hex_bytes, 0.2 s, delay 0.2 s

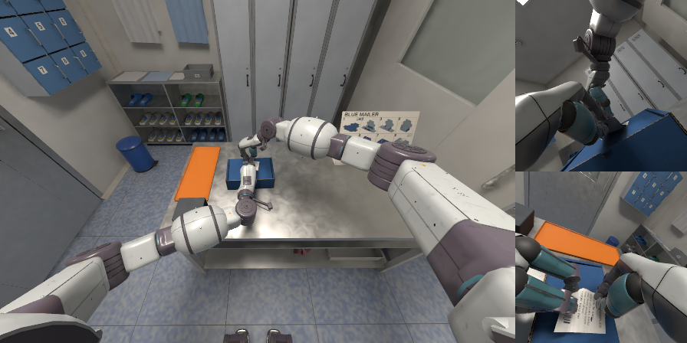R -48 633 656, -1 100 0, -90 0 44, 0, tips 20 50 152, 30 63 155, 6 63 154. L -40 622 575, -6 57 82, 4 82 -57, 0, tips 25 -54 152, 35 -66 154, 6 -59 151. Base. Head 0 48. Camera 1534, 0 74 67, 100 0 0

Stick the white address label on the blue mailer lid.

800800800800800800FFF80080080080480D7FE7FC80E80A800800800800800800FFF7E890788B81E70F8827F97E4807800800800800800
